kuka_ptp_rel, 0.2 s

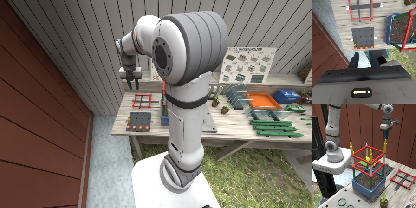R joints -13 9 103 0 69 32, 506 100 338, -1 0 -100, -33 -94 1, 31. Torso joints 465. Base. Head -18 48. Camera -1 126 735, 64 -21 -74, -31 -95 0

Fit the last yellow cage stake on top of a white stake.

PTP_REL {A1 -3.72, A2 2.01, A3 3.42, A4 -0.29, A5 -5.30, A6 4.37}
